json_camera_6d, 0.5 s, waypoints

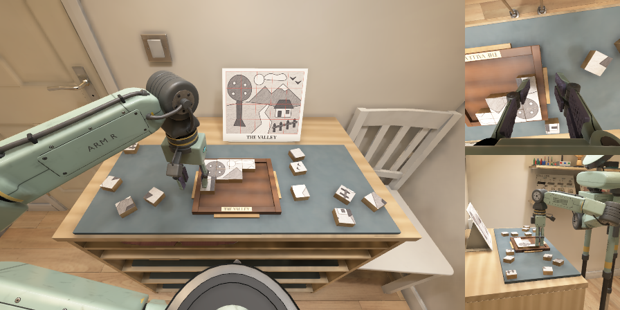R -105 69 492, 0 71 71, -99 -8 8, 46. Base. Head 0 45. Camera 468, 0 -71 -70
{"arm": {"position": [-0.105, 0.069, 0.492], "rotation": [-0.118, 0.703, -0.702, -0.993, -0.085, 0.083], "gripper": 0.046}, "base": [0.000, 0.000, 0.000], "head": [-0.001, 0.781]}

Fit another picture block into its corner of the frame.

{"arm": {"position": [-0.217, 0.082, 0.485], "rotation": [-0.489, 0.617, -0.616, -0.872, -0.347, 0.344], "gripper": 0.046}, "base": [0.000, 0.000, 0.000], "head": [-0.002, 0.783]}
